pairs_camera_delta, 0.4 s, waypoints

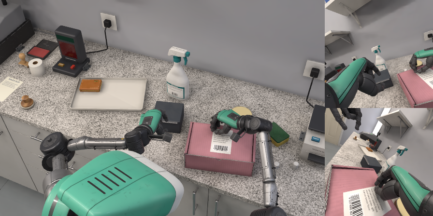R 207 87 1562, -30 51 80, -60 -76 26, 1, tips 15 41 123, 21 55 125, 4 57 125, -13 58 122, -28 60 109. L 11 61 1451, 41 27 87, -4 96 -28, 13, tips 15 -27 124, 15 -67 125, 6 -43 74, -10 -41 66, -21 -39 60. Base. Camera 1295, -5 -69 -72

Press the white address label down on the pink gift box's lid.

R: position x=+0 y=-3 z=-3 rotation rx=-0.3 ry=+0.0 rz=+0.0 grip=+5 thumb thumb_x=-1 thumb_y=-6 thumb_z=+2 index index_x=+0 index_y=+1 index_z=+1 middle middle_x=-1 middle_y=+0 middle_z=+0 ring ring_x=+0 ring_y=+0 ring_z=+0 little little_x=+0 little_y=+0 little_z=+0 | L: position x=+0 y=+0 z=+1 rotation rx=-0.1 ry=+0.0 rz=+0.0 grip=+1 thumb thumb_x=+0 thumb_y=+0 thumb_z=+0 index index_x=+0 index_y=+1 index_z=+0 middle middle_x=+0 middle_y=+0 middle_z=+0 ring ring_x=+0 ring_y=+0 ring_z=+0 little little_x=+0 little_y=+0 little_z=+0 | base forward=+0 left=+0 turn_left=+0.0
